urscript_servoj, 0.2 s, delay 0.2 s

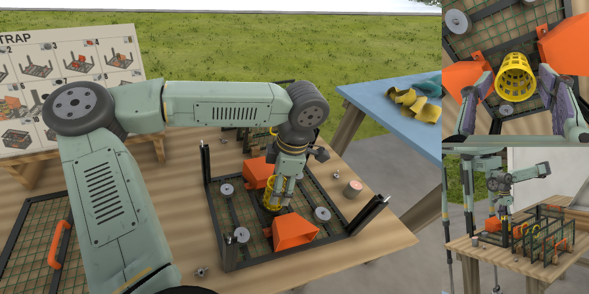R joints -14 107 81 124 71 88 9, 467 -301 95, 0 0 -100, -86 51 0, 72. Torso joints 616. Base. Head -24 44. Camera 231 -33 550, 66 -29 -69, -41 -91 0
servoj([-0.2364, 1.8690, 1.4181, 2.1634, 1.2394, 1.5272, 0.1575])
rq_move(102)
set_torso([0.616])
set_base([0.000, 0.000, 0.0000])
set_head([-0.4197, 0.7658])

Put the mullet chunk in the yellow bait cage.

servoj([-0.2191, 1.9016, 1.3684, 2.1262, 1.1856, 1.5613, 0.1612])
rq_move(101)
set_head([-0.4215, 0.7657])
